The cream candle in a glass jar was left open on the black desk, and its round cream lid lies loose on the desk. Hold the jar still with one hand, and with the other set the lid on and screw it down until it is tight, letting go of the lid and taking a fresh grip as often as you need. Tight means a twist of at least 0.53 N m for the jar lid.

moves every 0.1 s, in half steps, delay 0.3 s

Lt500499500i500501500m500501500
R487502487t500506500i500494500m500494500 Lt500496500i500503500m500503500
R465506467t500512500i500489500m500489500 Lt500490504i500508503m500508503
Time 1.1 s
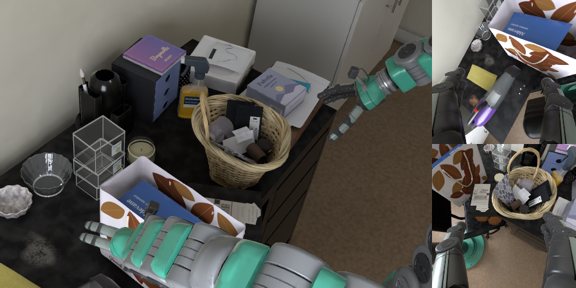C543 R606729524434575500501501600126t500425646i512574647m488574647e677642477 L492731416475578558592537490126t500575645i512426647m488426647e543639337

R437512452t500511500i500489500m500489500 Lt500498500i500502500m500502500
R412518446t500505501i500499500m500499500 Lt500494502i500505502m500505502
R396524454t500513503i500490502m500490502 Lt500483503i500513503m500513503
R387528462500498500500t500499499i500497499m500497499 Lt500501499i500499499m500499499
R384528476511488495500t500499498i500498499m500498499 Lt500492501i500506501m500506501
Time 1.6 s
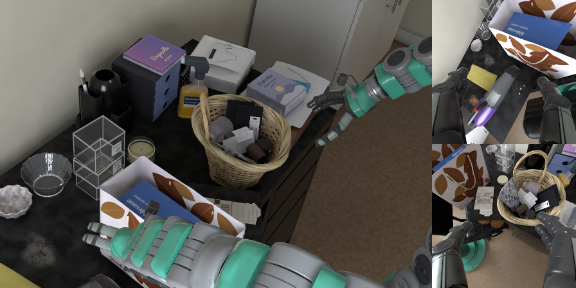C543 R596731517434576500501501600109t500436646i512563647m488563647e673642474 L492730416475578557592537490121t500569647i512431648m488431648e543639337

R381528487524472490500t500497498 Lt500511496i500493497m500493497
R379528495535456485500t500514501i500490501m500490501 Lt500507497
R377530496540446482500t500501500i500499500m500499500
R376532502544436480500i500501500m500501500
R378536505545428477500i500505499m500505499
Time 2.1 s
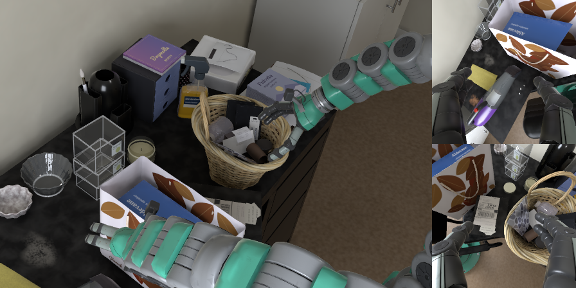C543 R566738510439579499487490599105t500438646i512560647m488560647e650643477 L492730416475578557592537490113t500564648i512435648m488435648e543639337

R381540506545422477500 L504496518502498499500
R384546507543418475500 L511490545504494500500
R390554510539416476500 L518488574508488497500
R396560511535416476500 L522488595511482495500
R409568512527418476500 L521492605514480496500
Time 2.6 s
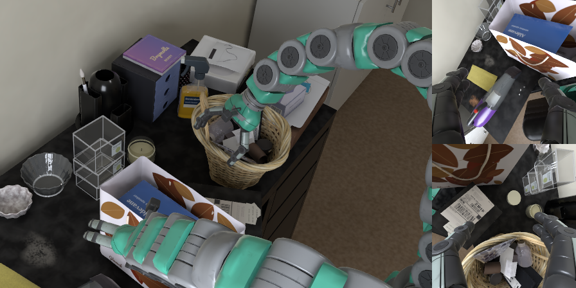C543 R535748510458591499428468562103t500439646i512560647m488560647e610646481 L492730419474578558593537491122t500570645i512431647m488431647e543639338

R419576513524420478500 L519496606517478497500
R427582515519422478500 L519498606520476497500
R436588514513426480500 L515502604521474496500
R441594516512430481500 L514506602521472496500
R450600515508436483500 L513512593520474494500
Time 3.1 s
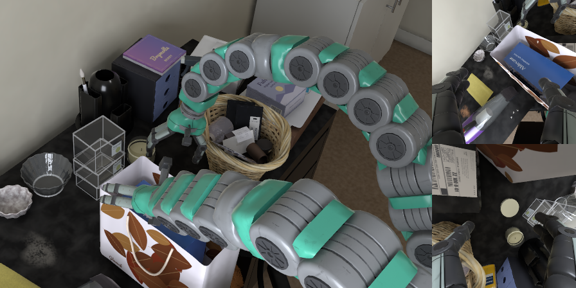C543 R511765513481598499403481487104t500439646i512560647m488560647e574662484 L497727444467572560593534512122t500570645i512431647m488431647e548637360

R456600513506444487500 L509510582520478497500
R469584510504458491500 L507510564517484497500
R484562505503474493500 L505506546512488497500
R493532504503488498500 L503504524
R500516500 L499500510504498502500
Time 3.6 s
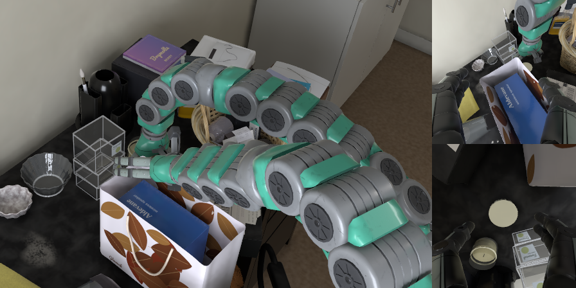C543 R498789516498600499424498435104t500439646i512560647m488560647e549689486 L500729469455564563589526537122t500570645i512431647m488431647e555640385

R502504499500498500500
hold
R501502502
hold
hold
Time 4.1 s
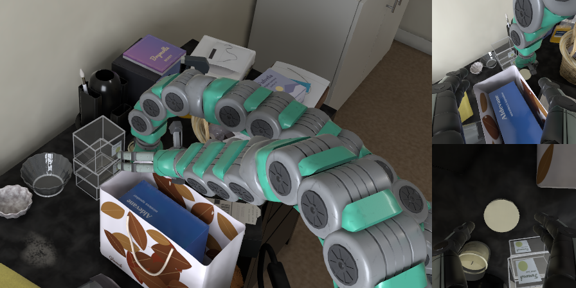C543 R496796517500600500430500428104t500439646i512560647m488560647e544697487 L500730474453561564588524541122t500570645i512431647m488431647e556643391

hold
R502502499t500507500i500495500m500495500
R502506496
R504508495i500495500m500495500
R504508495
R505508497t500513500i500489501m500489501
R503508498t500500499i500498500m500498500
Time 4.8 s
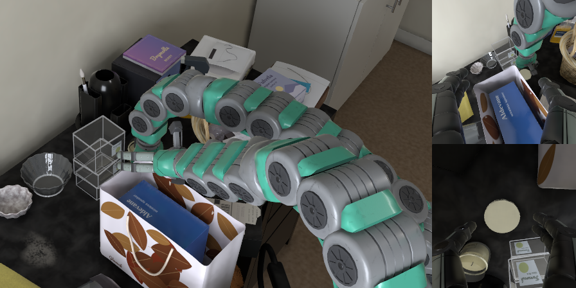C543 R497796516500600500430500428096t500444646i512557646m488557646e545697487 L500729474453561564588524541122t500570645i512431647m488431647e556643390

R500510500t500506500i500491500m500491500
R498510501t500494500i500504500m500504500
R500512500
R500512500i500505500m500505500
R500512500
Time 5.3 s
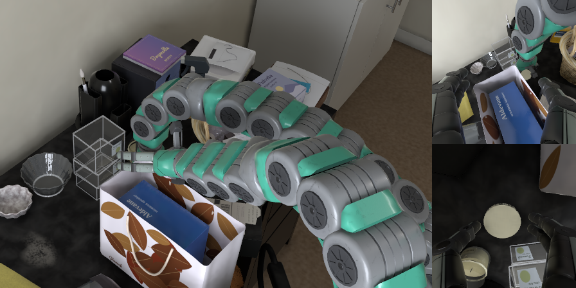C543 R498799515500600500430500428083t500450645i512550647m488550647e545698487 L500729474453561564588524541122t500570645i512431647m488431647e556643390

R500510500
R500510500
R500512500
R500512500
R500508500
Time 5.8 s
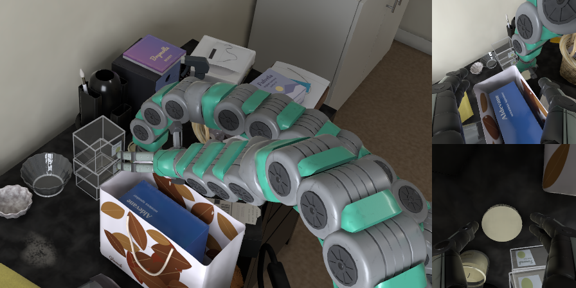C543 R498802515500600500430500428089t500446646i512553647m488553647e544700487 L500729474453561564588524541122t500570645i512431647m488431647e556643390

hold
hold
hold
R502504499
R502508499
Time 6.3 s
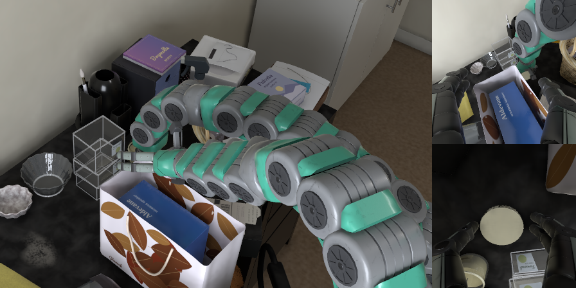C543 R498804516500600500430500428090t500446646i512553647m488553647e544701487 L500729474453561564588524541122t500570645i512431647m488431647e556643390

R500508500
hold
hold
hold
R500502500501500502500
R500508500
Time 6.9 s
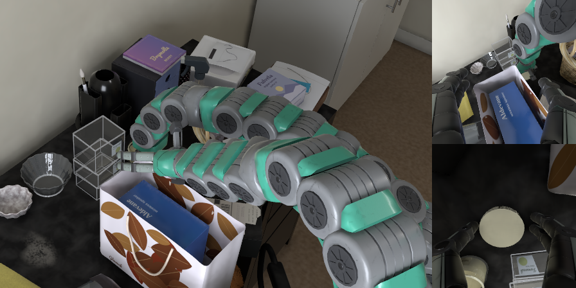C543 R498805515500600500430500428090t500446646i512553647m488553647e544702487 L500729474453561564588524541122t500570645i512431647m488431647e556643390

hold
R500500500
hold
hold
hold
hold
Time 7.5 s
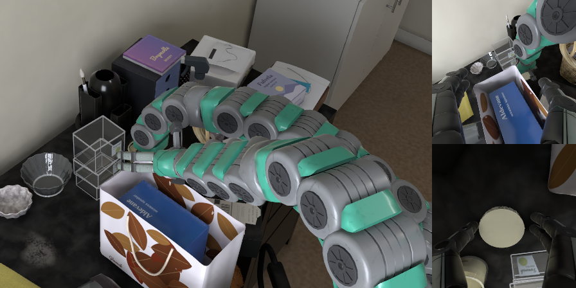C543 R498806516499600500430499428090t500446646i512553647m488553647e544702487 L500729474453561564588524541122t500570645i512431647m488431647e556643390

hold
R496498509501500497500t500503500i500499500m500499500
R492496517t500508500i500493500m500493500
R493496516t500512500i500488500m500488500
R495498510i500488500m500488500
Ri500488500m500488500
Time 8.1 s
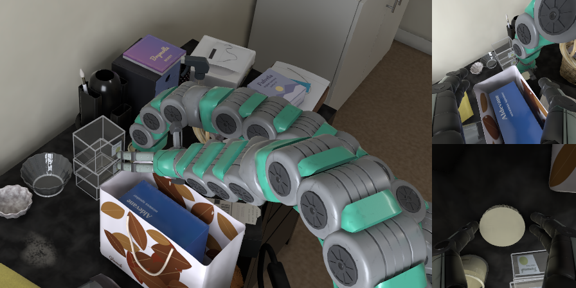C543 R497806517501600500430501428088t500448646i512553647m488553647e543703487 L500729474453561564588524541122t500570645i512431647m488431647e556643390

Rt500499500i500496500m500497500
R500500500t500515499i500488499m500488499
R501496502t500530495i500479497m500480497
R504472502t500534493i500476496m500477496
R506444506t500536490i500471494m500472494
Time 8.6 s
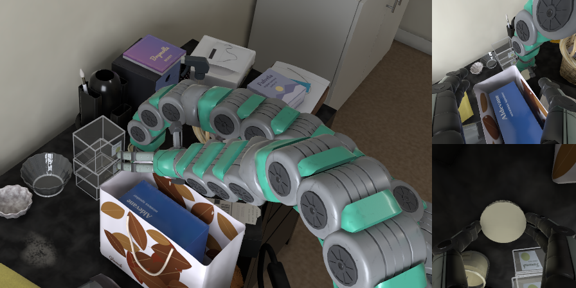C543 R496805518501600500430501428073t500453646i512543647m488542647e543704488 L500729474453561564588524541122t500570645i512431647m488431647e556643390

R512418511m500471494
R518404514t500535491i500470494 L502498503
R525400517499496498500 L514484519502498499500
R524398520499488498500 L532470539503496498500
R525396522499482498500 L546460563506494499500
